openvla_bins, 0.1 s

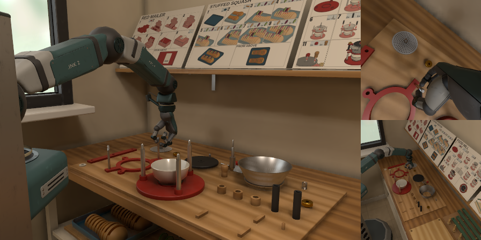R -86 99 1167, -49 85 -19, 66 50 56, 3, tips 18 32 107, 18 58 107, 7 44 64. Base. Camera 382, 0 -98 -18

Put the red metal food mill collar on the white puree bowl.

128 122 127 128 128 128 0 128 128 128 128 128 128 128 129 128 128 128 128
